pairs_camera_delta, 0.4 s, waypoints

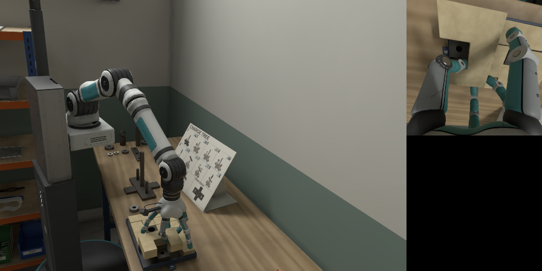R -118 344 1092, -8 93 35, 35 -31 88, 48, tips 0 -31 146, 89 -29 145, 19 26 146, -19 26 146, -89 -29 145. Base. Camera 797, 7 -93 -35

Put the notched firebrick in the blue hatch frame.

position x=+1 y=+1 z=-1 rotation rx=-0.4 ry=+0.0 rz=-0.1 grip=-15 thumb thumb_x=+0 thumb_y=+22 thumb_z=-11 index index_x=+0 index_y=+0 index_z=+0 middle middle_x=-14 middle_y=-15 middle_z=-10 ring ring_x=+13 ring_y=-14 ring_z=-8 little little_x=+0 little_y=+0 little_z=+0 | base forward=+0 left=+0 turn_left=+0.0
